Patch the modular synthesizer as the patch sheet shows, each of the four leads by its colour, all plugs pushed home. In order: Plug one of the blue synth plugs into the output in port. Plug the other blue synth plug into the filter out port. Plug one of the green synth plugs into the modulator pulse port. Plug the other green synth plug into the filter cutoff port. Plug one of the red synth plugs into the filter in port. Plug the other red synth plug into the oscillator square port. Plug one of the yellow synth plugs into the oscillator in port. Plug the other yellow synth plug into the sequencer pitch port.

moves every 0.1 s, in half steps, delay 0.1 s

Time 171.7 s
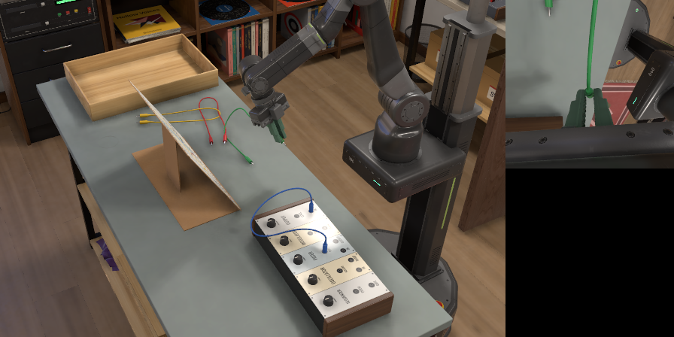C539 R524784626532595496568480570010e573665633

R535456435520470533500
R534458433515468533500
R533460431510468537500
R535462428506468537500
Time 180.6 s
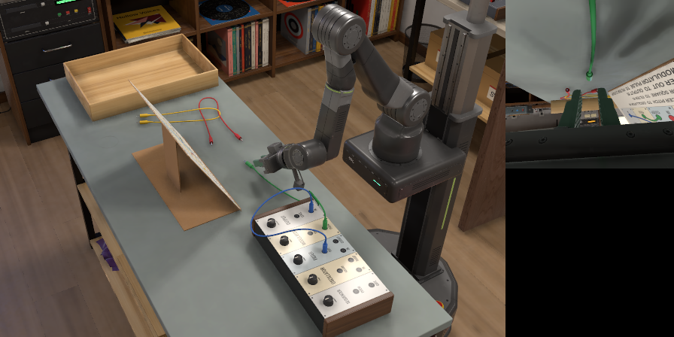C539 R506806628445557561426500433021e555684604

R501500502
hold
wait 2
R504500499
hold
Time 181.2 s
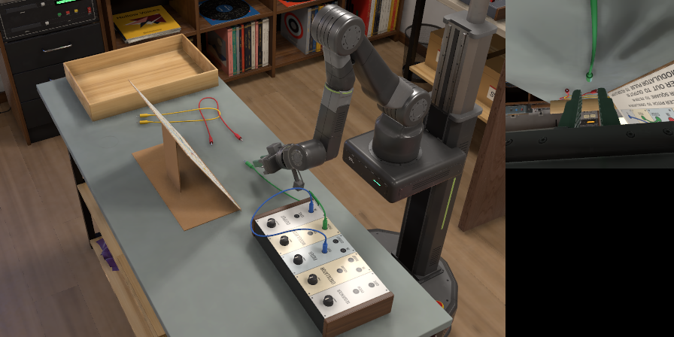C539 R506807629445558560426500432021e554685604

R502498499
hold
hold
R501500504500502500500
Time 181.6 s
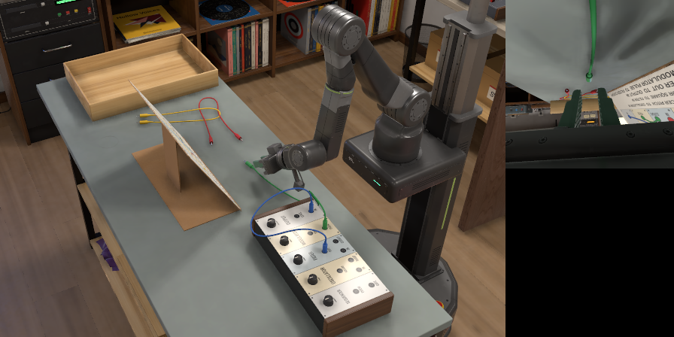C539 R506807628445558560426500432021e554685604

R490506517498506501500
R476514528498508501500
R472524534500508500500
R475528531501508502500
